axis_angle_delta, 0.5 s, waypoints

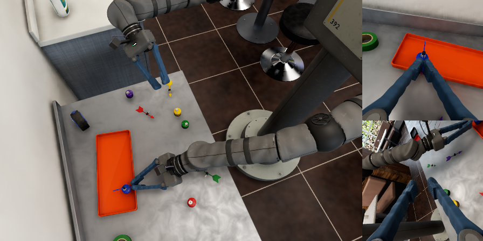R 677 -156 229, -9 89 -44, 70 -25 -66, 22. L 883 67 51, 86 -16 -49, -18 -98 0, 0. Camera 828 273 884, -21 -38 -90, -89 45 1

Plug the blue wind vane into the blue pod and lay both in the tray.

right position: 0.0 0.0 0.0
left position: 0.2 0.0 -1.7; rotation: 0.02 -0.86 -0.51 0.8; gripper: 1.3
